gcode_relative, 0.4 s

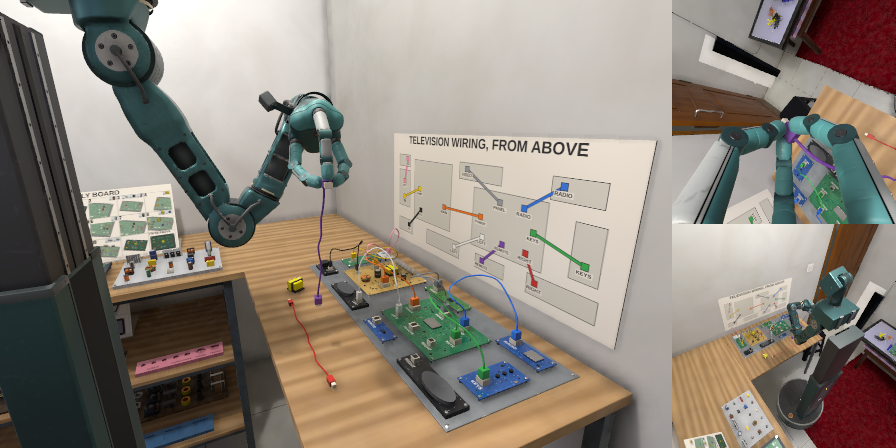R 374 -190 1215, -7 -77 -64, 1 64 -77, 8, tips 0 -6 152, 13 8 152, -13 7 151. Base. Camera 237 -706 1294, 27 92 -28, 96 -29 -5

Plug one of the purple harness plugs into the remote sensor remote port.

G91 G1 X22.2 Y-40.7 Z-55.9 A7.9 B-1.0 C0.1 S19.8
